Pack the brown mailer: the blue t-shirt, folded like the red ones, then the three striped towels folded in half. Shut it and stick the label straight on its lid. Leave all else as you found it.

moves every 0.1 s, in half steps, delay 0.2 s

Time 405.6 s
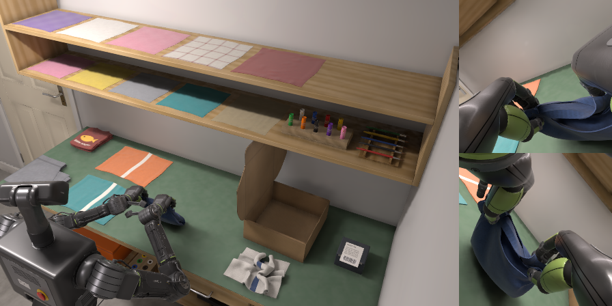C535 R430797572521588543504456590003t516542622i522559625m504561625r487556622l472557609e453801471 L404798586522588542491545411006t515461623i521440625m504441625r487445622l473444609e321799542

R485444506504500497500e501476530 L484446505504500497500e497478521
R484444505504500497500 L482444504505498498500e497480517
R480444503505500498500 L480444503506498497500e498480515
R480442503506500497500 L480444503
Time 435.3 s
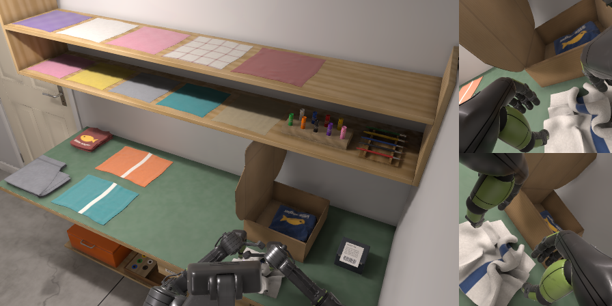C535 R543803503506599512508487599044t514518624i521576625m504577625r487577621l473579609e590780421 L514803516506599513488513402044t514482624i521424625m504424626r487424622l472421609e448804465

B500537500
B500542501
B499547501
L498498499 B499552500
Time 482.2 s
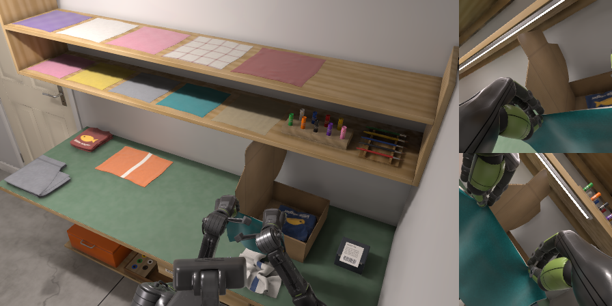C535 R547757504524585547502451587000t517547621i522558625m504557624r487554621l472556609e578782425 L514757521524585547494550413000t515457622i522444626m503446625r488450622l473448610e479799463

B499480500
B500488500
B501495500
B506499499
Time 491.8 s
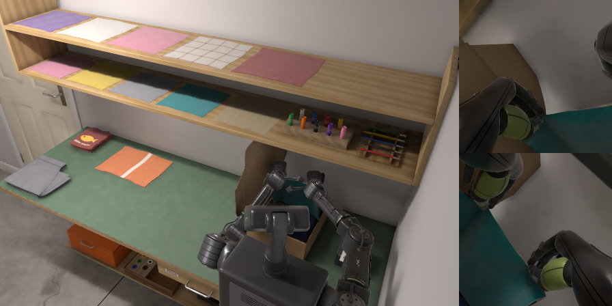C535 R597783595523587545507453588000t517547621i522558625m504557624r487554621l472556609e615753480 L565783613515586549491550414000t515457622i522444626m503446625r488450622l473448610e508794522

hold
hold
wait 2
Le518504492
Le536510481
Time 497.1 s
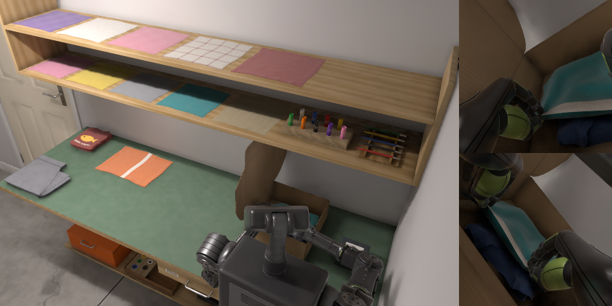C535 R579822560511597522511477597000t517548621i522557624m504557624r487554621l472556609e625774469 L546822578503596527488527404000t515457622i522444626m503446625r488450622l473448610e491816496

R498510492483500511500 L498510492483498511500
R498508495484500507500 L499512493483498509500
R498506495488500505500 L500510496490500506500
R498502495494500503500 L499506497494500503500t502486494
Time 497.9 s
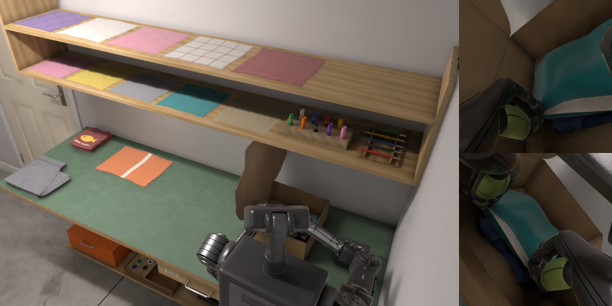C535 R578825558503600505512495599000t517548621i522557625m504557624r487555621l472557609e623773471 L545826576493599509489509401000t515457623i522444626m504446625r488449622l472447610e495814500

Rt499489502i500504501 Lt501510502i500495500r500493500l501495500
Rt500496500 Lt500504501m500498500
Lt500501500i500499500
Rt500496500i500504500m500504500r500504500l500504500 Lt500503500i500496500m500496500r500495500l500495500
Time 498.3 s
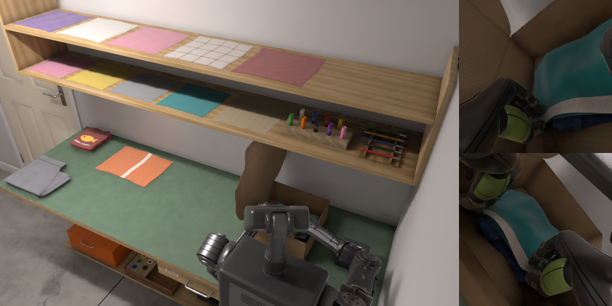C535 R578825558503600505512495599014t515532624i521561626m504561625r487562621l472564609e623773471 L545826576493599510489509401014t515468625i521439625m504439626r488440621l472438610e495814500

hold
hold
hold
Rt500497500i500503500m500503500r500503500l500504500 Lt500504500i500497500m500497500r500497500l500497500
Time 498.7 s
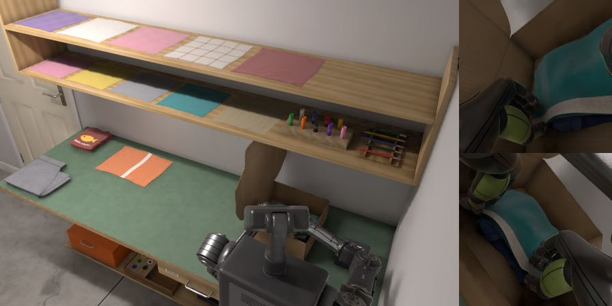C535 R578825558503600505512495599021t515529624i521565626m504565625r487565621l472567609e623773471 L545826576493599510489509401020t515471625i521435625m504435626r488435622l473433610e495814500

hold
Rl500503500
hold
hold
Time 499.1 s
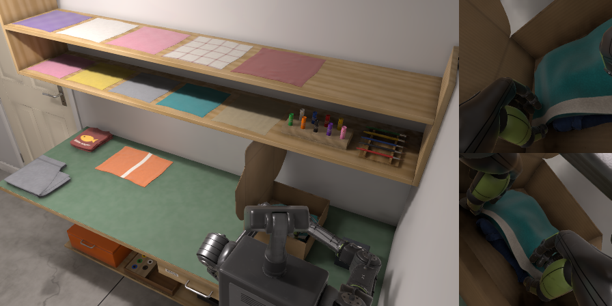C535 R578825558503600505512495599027t514526624i521568626m504568625r487568621l472571609e623773471 L545826576493599510489509401028t515475625i521432625m504432626r488431622l473430610e495814500

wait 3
R501498498
hold
hold
R501490498t501499500i500501500r500501500 L501490498l500499500
R501482498t501498500m500501500l500501500 L501480498t500501500i500499500m500499500r500499500
R504466500r500501500 L503464499
R506454501t500497500i500503500m500504500r500503500l500503500e509474505 L507452499t500503500i500497500m500497500r500497500l500497500
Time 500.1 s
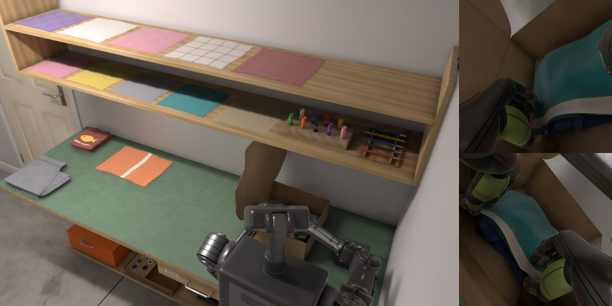C535 R578823558503600505512495599028t515525624i521568626m504568625r487569621l472571609e623773471 L546824576493599510489509401028t515475625i521432625m504432626r488431622l472429610e496814501

R509442505503500499500t500497500e510466508 L510442503500500496500r500497500
R511438509505500498500t500495500i500505500m500505500r500505500l500504500 L512436507502500492500t500505500i500495500m500495500r500495500l500495500
R511436513506500497500l500503500 L517434511503500490500
R514438517506500497500t500496500i500504500m500504500r500504500l500504500 L520436513502502488500t500504500i500496500m500496500r500496500l500496500
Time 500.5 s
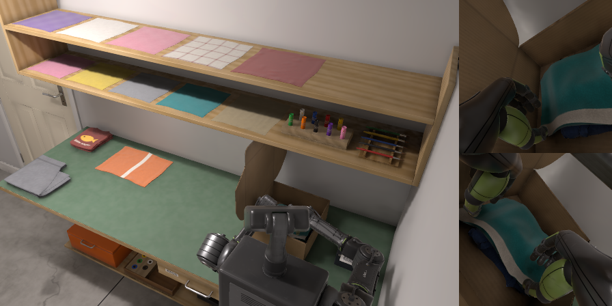C535 R579812560503600507512493599035t515522624i521572626m504572625r487572621l472574609e625767472 L547812578497599510489510401034t515478625i521428625m504428626r488428622l472426610e500811506

R514444519506500497500 L524442515502502488500e512470536
R514452519505500498500t500498500i500502500l500503500 L522452514502500492500t500502500i500498500m500498500r500498500l500498500e501468539
R510464515504500497500l500501500 L517464511503500495500e502476529
R507478508 L510478506
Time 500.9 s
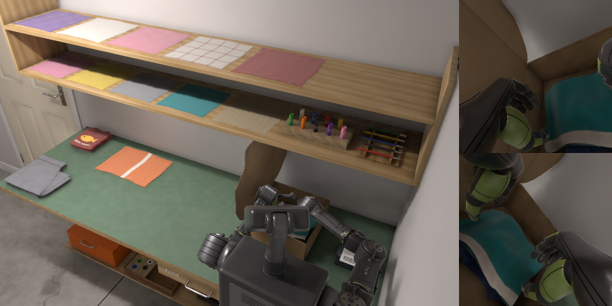C535 R582801564506599511512488599042t515518624i521576626m504576625r487576621l472578609e626761474 L552801581504599512490512401042t515481625i521425625m504424626r488424622l472422610e502805513

L503488502501500498500
R501494498
hold
L502498497
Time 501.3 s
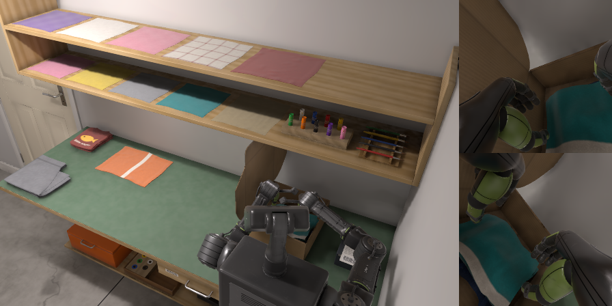C535 R583798566506599512512487598043t515518624i521576626m504576625r487576621l472579609e625759474 L554798583506599513490513401043t515482625i521424625m504424626r488423622l472422610e503803515

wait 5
B497500500
L502498497 B489499499
B477498498
L497494489 B466497497
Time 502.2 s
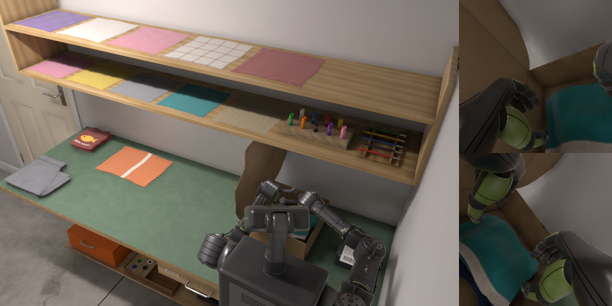C535 R583798566506599512512488599043t515518624i521576626m504576625r487576621l472579609e624759473 L554798582506599512490513401043t515482625i521424625m504424626r488423622l472422610e503803513

R498492487503500499500 B455496497
R498494492 B446496496
B440495495
B437495495
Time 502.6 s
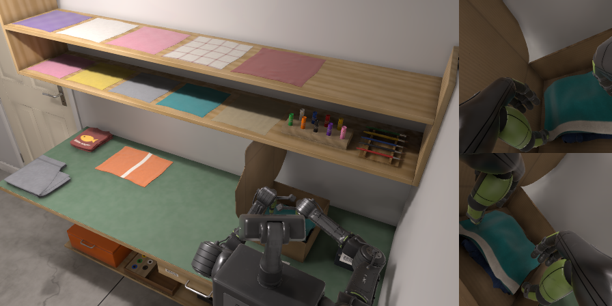C535 R577798550507599512513487598043t515518624i521576626m504576625r487576621l472579609e617759455 L548798567506599513489513402043t515482625i521424625m504424626r488423622l472422610e495804497

B436495495
B436495495
B439495495
B445496496
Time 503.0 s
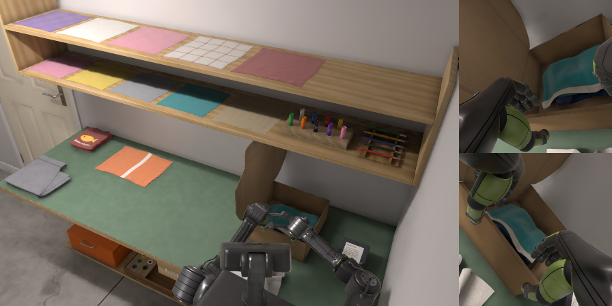C535 R567798525507599512514487598043t515518624i521576626m504576625r487576621l472579609e605760429 L538798542506599512487513402043t515482625i521424625m504424626r488423622l472422610e484803472

B453496497
B463497497
B473498498
B485499499
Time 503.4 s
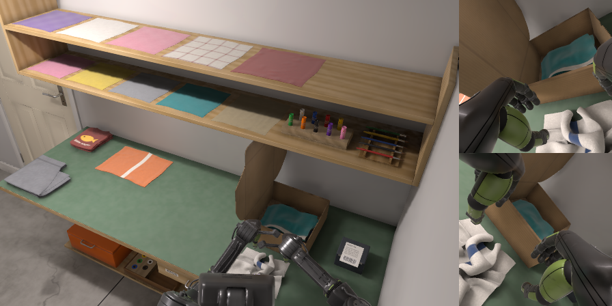C535 R557798503507599512515487598043t515518624i521576626m504576625r487576621l472579609e596760409 L529798521507599513486513402043t515482625i521424625m504424626r488423622l472422610e476803454

B495500500
B500505500
B500510500
B499516500
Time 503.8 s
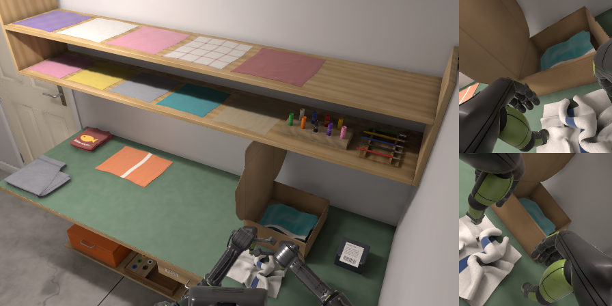C535 R555798499507599512516487598043t515518624i521576626m504576625r487576621l472579609e593760406 L527798516507599513486513402043t515482625i521424625m504424626r488423622l472422610e473803451

B498522500
B497528500
L496498500 B496533500
B496537500
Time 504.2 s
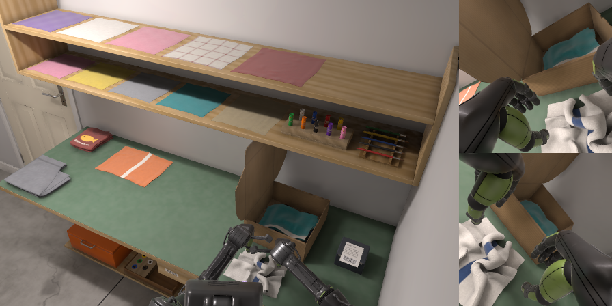C535 R549798502507599512516487598043t515518624i521576626m504576625r487576621l472579609e585760410 L520798520506599513486513402043t515482625i521424625m504424626r488423622l472422610e465803455

B496542500
B496547500
B496550500
B495553500
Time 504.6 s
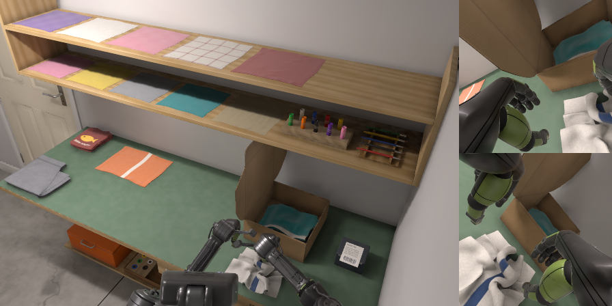C535 R534798510507599512516487598043t515518624i521576626m504576625r487576621l472579609e569760418 L505798528506599512486513402043t515482625i521424625m504424626r488423622l472422610e449803464

B495557500
B494560500
B494562500
B494563500
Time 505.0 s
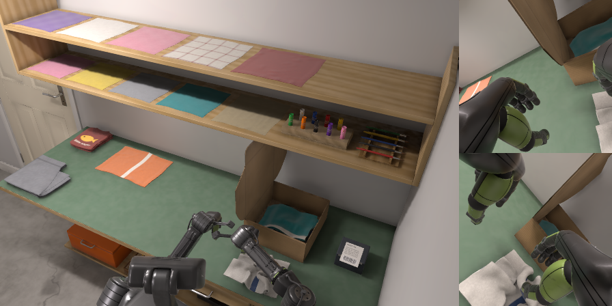C535 R512798521507599512516487598043t515518624i521576626m504576625r487576621l472579609e548760430 L484798539506599512486513402043t515482625i521424625m504424626r488423622l472422610e427803475

B494565500
B494564500
B494565500
B494564500
